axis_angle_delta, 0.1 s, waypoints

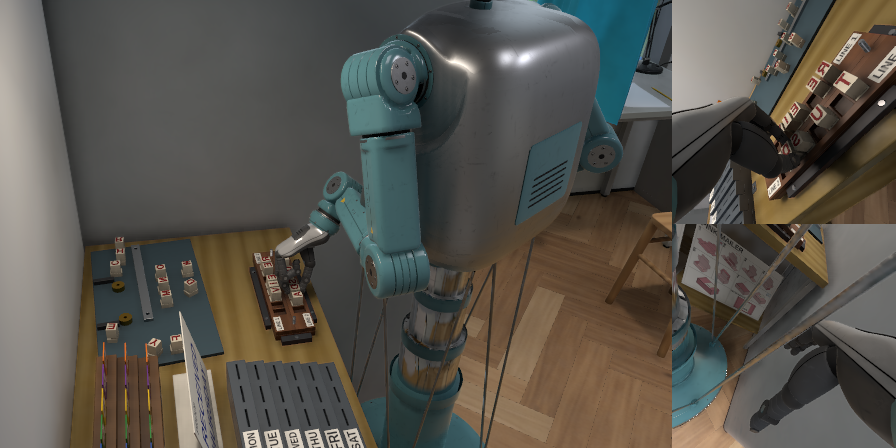R 161 -151 -5, -11 -10 -99, 76 63 -15, 96, tips 15 -12 123, 21 106 124, 4 106 125. L 192 256 45, -25 16 -96, -47 -88 -2, 6, tips 15 -32 124, 16 -62 125, 7 -45 63. Base. Camera -578 987 869, 57 -63 -53, -71 -70 7

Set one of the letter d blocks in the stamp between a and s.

right position: 0.0 0.1 0.0; rotation: -0.12 0.63 -0.77 0.4
left position: 0.0 0.0 -0.1; rotation: -0.51 -0.68 -0.53 0.1; gripper: 0.0; thumb: 0.1 -1.5 -0.4; index: 0.2 1.4 -0.5; middle: 0.0 0.1 0.1
base: 0.0 0.0 0.0
